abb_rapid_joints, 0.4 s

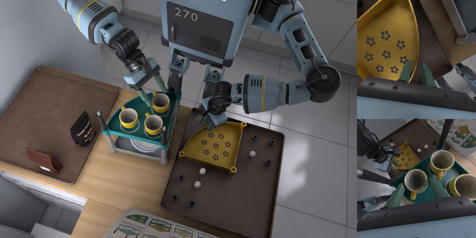R joints 112 37 -106 113 96 -41 3, 432 -24 1108, 20 59 -78, 95 -31 1, 66. L joints 93 43 -112 119 70 -65 40, 364 167 914, 10 -8 -99, -66 -75 0, 26. Torso joints 520. Base. Camera 912 201 1931, -46 -13 -88, -37 93 5
T_ROB_R: MoveAbsJ [111.6,36.9,-106.0,113.1,96.1,-40.8,2.8], vmax, fine, tool0;
T_ROB_R: g_MoveTo 66.3;
T_ROB_L: MoveAbsJ [92.6,43.3,-111.7,119.3,69.7,-64.9,39.7], vmax, fine, tool0;
T_ROB_L: g_MoveTo 25.6;
Set_torso [519.9];
Set_base [0.0,0.0,0.0];

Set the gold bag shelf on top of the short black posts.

T_ROB_R: MoveAbsJ [117.4,46.0,-108.4,121.1,82.3,-39.4,22.2], vmax, fine, tool0;
T_ROB_L: MoveAbsJ [90.3,42.2,-112.3,117.3,67.1,-63.4,40.0], vmax, fine, tool0;
T_ROB_L: g_MoveTo 0.0;
Set_base [-0.1,-0.2,0.0];
